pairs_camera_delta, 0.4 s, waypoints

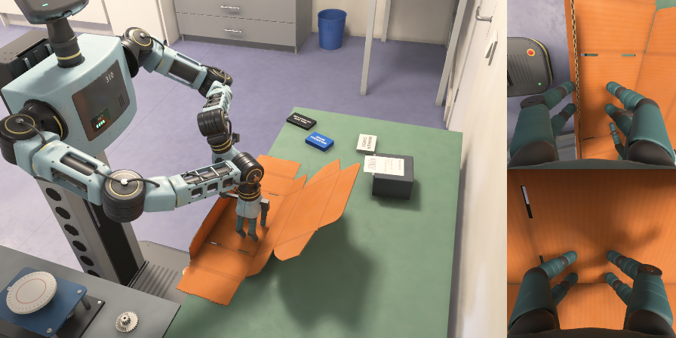R -1 167 1264, 7 75 65, 37 -63 68, 39, tips 18 -27 131, 19 28 131, -19 28 131, -19 -28 131. L -50 44 1329, 27 77 58, 89 3 -46, 43, tips 19 28 131, 19 -31 132, -19 -31 131, -19 28 131. Base. Camera 1770, -7 -75 -65

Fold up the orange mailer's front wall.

R: position x=-1 y=+7 z=+6 rotation rx=+0.0 ry=-0.3 rz=-0.1 grip=+2 thumb thumb_x=+0 thumb_y=-1 thumb_z=+1 index index_x=+0 index_y=+0 index_z=+0 middle middle_x=+0 middle_y=+0 middle_z=+0 ring ring_x=+0 ring_y=+0 ring_z=+0 | L: position x=+46 y=+27 z=-1 rotation rx=+2.1 ry=-4.6 rz=+5.1 grip=-17 thumb thumb_x=+0 thumb_y=-1 thumb_z=+0 index index_x=+0 index_y=+8 index_z=-1 middle middle_x=+0 middle_y=+9 middle_z=-1 ring ring_x=+0 ring_y=+0 ring_z=+0 | base forward=+0 left=+0 turn_left=+0.0
